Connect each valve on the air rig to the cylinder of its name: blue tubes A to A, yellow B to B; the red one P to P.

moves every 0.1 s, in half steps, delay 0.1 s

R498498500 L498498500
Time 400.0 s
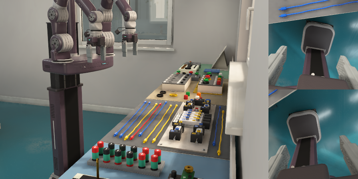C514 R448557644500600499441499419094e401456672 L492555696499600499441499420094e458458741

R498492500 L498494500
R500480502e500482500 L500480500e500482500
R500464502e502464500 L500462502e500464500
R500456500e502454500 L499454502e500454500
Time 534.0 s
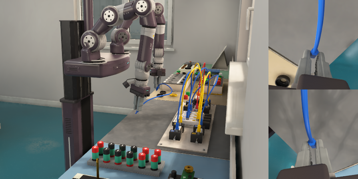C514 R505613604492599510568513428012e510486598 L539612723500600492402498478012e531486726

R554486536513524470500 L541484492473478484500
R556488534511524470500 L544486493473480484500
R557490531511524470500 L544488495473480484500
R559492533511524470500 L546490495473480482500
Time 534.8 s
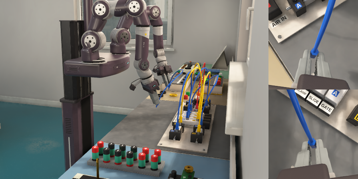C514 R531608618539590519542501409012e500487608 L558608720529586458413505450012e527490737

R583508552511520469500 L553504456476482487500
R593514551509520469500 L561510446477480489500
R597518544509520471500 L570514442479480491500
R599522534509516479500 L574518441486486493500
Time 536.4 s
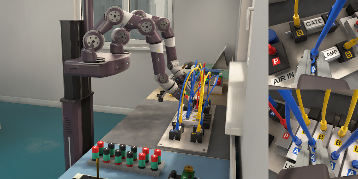C514 R575616633569571515521500402012e513509623 L591615697547571447426500433012e542508724

R496498499
hold
hold
hold
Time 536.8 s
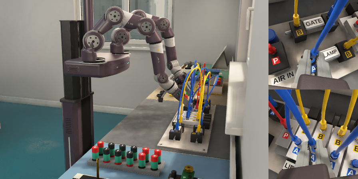C514 R575616632569571515521500402012e513509623 L591615697547571447426500433012e542508724

hold
hold
R498504499500500502500 L496506499501500498500
R498512499 L494514499
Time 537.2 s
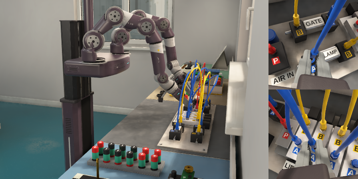C514 R575616632569571515521500402012e513509623 L591615697547571447426500433012e542508724

R498514499 L494514501502500500500
R498512499 L496512501
R498512499 L498512499
R498514499 L498514499
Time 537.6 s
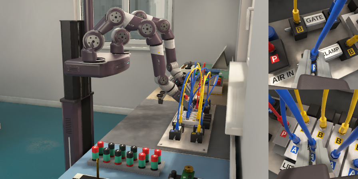C514 R575620632569571515521500402012e513512623 L590619698548571448426501433012e542511724

R498514499500500502500 L498514499502500500500
R498518499499502504500 L496518499502500501500
R496524499 L496522499503500505500
R495526497499500506500 L496524501503500505500
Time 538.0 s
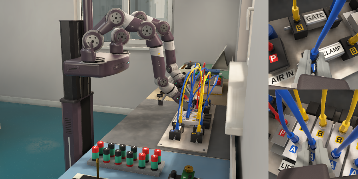C514 R575622632569571515520500402012e514514623 L590621698548571448426502433012e543514724

R498526499 L496526499
R500528498498500509500 L500526498506500507500
R498528499 L498526499
R495528497 L494522501
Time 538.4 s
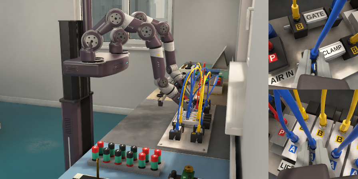C514 R575622632569571515521500402012e514516623 L590622698548571448426502433012e543516724

R496526499 L496520499
R498524499498500509500 L498522499
hold
hold
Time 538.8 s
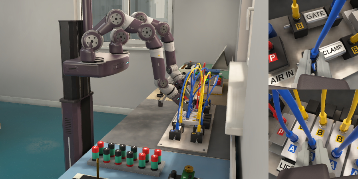C514 R575623632569571515521500402012e515516623 L590622698548571448425502433012e543516724

R498516499499500506500 L498514499503500505500
R498508499499500504500 L498508499503500503500
R498502499499500502500 L498500499500500502500
R500498498500500502500 L497496497
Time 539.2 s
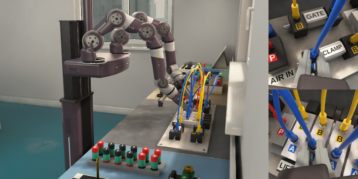C514 R575623632569571515521500402012e514516623 L590622698548571448425501433012e543515724

R500496498500500500500
L497494497
hold
hold
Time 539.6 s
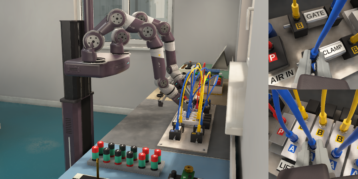C514 R575623632568572515521500402012e514515623 L590622698547571449426501433012e543515724

R500496498500500500510 L498494499498500499510
R500496498500500500509 L498494499498500499509
R498498499 L498496499
hold
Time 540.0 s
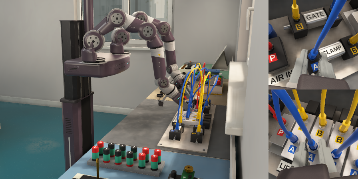C514 R575623632568572515521500402021e514515623 L590622698548571448426501433021e543514724

R487492497 L491492506
R468478494 L477478522
R443462485 L460462539
R423452480 L447450554
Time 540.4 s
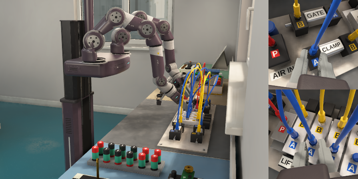C514 R571620631568572515521500402021e513512622 L588619701548571448426501433021e541512726

R414446476500500498540 L441444564500500500540
R410446470500500500540 L441442570500500500540
R416448467500500500531 L447446569500500500531
R421450464 L453448569
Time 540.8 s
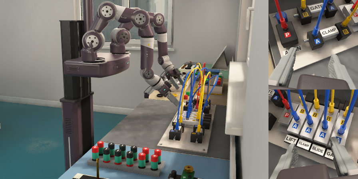C514 R553609626568572515521500402070e506500619 L576608715548571448426502433070e533501736

R434456465 L465454560
R449464467 L475460551
R466476477 L483474533
R485488489 L491488515
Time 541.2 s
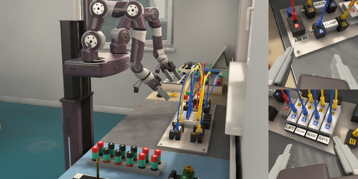C514 R541600620569571515521500402070e498490612 L570599727548571448426501433070e525493745

hold
R500500498
hold
hold
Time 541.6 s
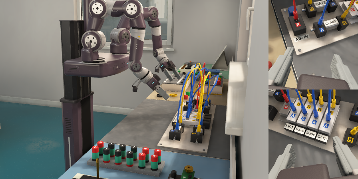C514 R540599619568571515521500402070e497489611 L569598728548571448426501433070e524492746

hold
hold
hold
hold
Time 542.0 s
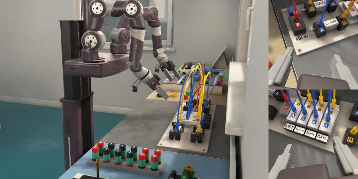C514 R540599619569571515521500402070e497489611 L569598728548571448426501433070e524492746

hold
hold
hold
hold
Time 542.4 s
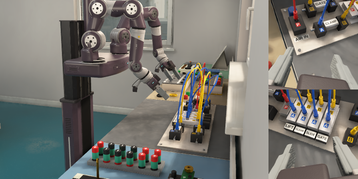C514 R540599619568571515521500402070e497489611 L569598728548571448426501433070e524492746

done
